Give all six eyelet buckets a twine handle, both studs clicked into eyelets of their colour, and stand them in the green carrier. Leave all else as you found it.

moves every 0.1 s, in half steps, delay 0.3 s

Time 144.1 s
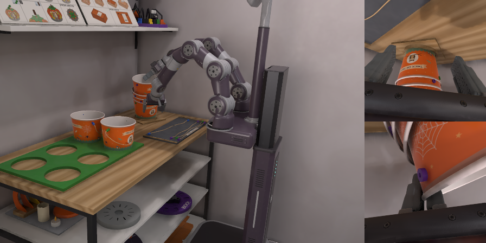C517 R440594782424566500491490401011e540534748 L461630719484577562403500474094e511535656

R501506515489500501500
R501508515491500500500
R501508515491500500500
R501508515491500500500
R501508515491502500500
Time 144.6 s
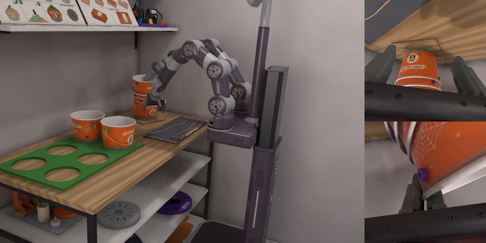C517 R440596786425566495489480403011e538538752 L461630719484577562403500474094e511535656

R499506512493502499500
R500502504496500500500
R500500500
hold
hold
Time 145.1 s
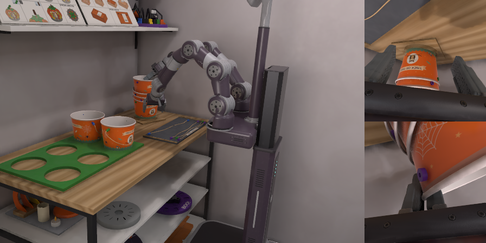C517 R440598790425566491488473404011e537541756 L461630719484577562403500474094e511535656

R502500499498500501500
R501500502497500499500
R501502506496500500500
R500504509494500501500
R501504511493500499500
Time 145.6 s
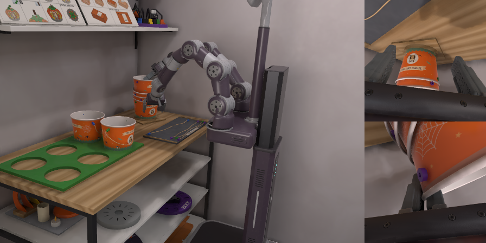C517 R440598791425565490489472405011e536542757 L461630719484577562403500474094e511535656

R503504510493500499500
R503506510
R500506509
R500506509503500501500
R500506509505500502500
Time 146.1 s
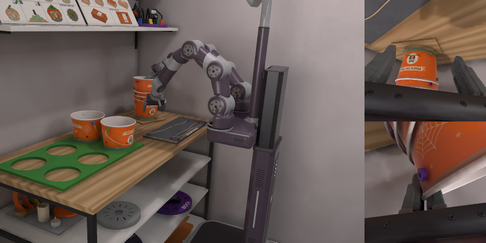C517 R440600795425565486489467406011e535546760 L461630719484577562403500474094e511535656

R500508509507500501500
R500510509507500501500
R501510506506500499500
R500510504504502500500
R501508502504502500500
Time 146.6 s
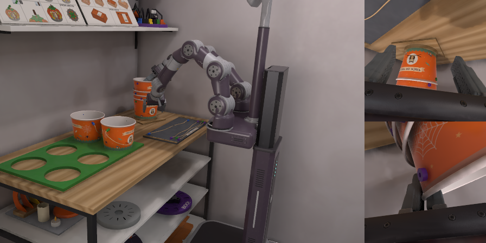C517 R439603798425565489489471405011e534548762 L461630719484577562403500474094e511535656

R502504499503500501500
hold
hold
R502498499500500500513 L505498493499490494460
L510500488498480483460
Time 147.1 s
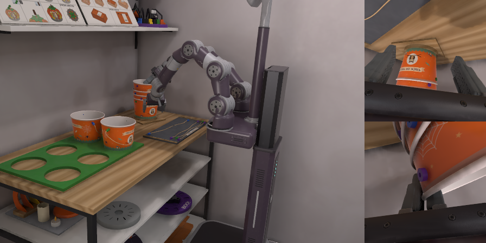C517 R439605799425565491489474404011e534548762 L461630719484577562403500474094e511535656

L517502480496466473460
L523504475493454463468
L525504474491446460500
R503496496 L524504472491442460500
R503488496 L524504472490442462500
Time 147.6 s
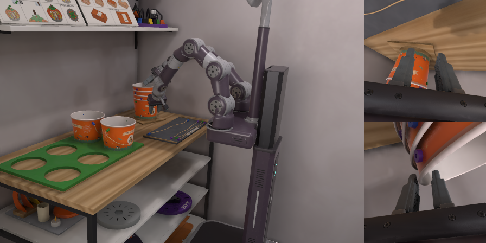C517 R439605799425565491489474404024e534548762 L464630716484581557411513456023e512533656

R504478496 L524504472491442464500
R506462495 L523504471489440465500
R509452491499502498500 L525504470489440468500
R530454485491512491500 L527504469488438470500
R557468476480524481500 L525502470488436472500
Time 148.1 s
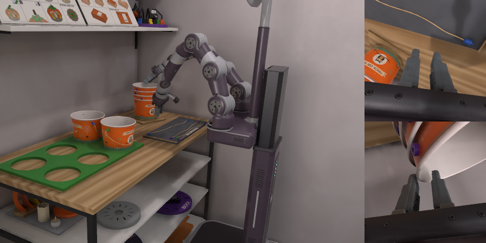C517 R439602798425565491489474404024e535547761 L470631709487590542456533417022e514527657

R588484466467540469500 L527502469488434475500
R610504457460554460500 L527502469487434478500
R618526455458562456500 L525502470488434479500
R618546455463564456500 L527502469486434480500
R615564457469562460500 L529502468485434483500
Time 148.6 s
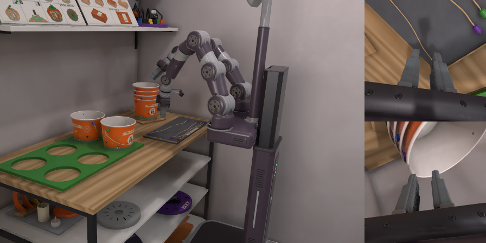C517 R454595793435576495462462416024e542536755 L477632701492596525518527405022e517524657

R610574457472562462500 L531502467487432487500
R608576458478562464500 L533502463486434489500
R613576458482562464500 L535502463484436490500
R615568457485562465500 L529500468488450493500
R616564454488564466500 L523500475491466495500
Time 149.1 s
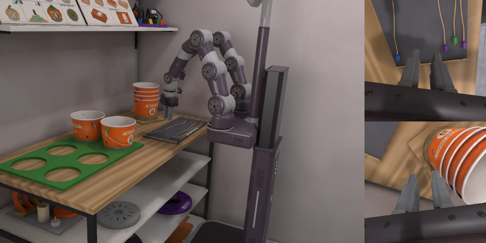C517 R485610782464593499412466467024e553525745 L485633693497600509574509433022e520523657

R616556454491562469500 L513500487
R612548456494554474500 L504500496498496501500
R590536465497540481500
R559522475498524487500 L502498499500500500500
R531512487498512492500
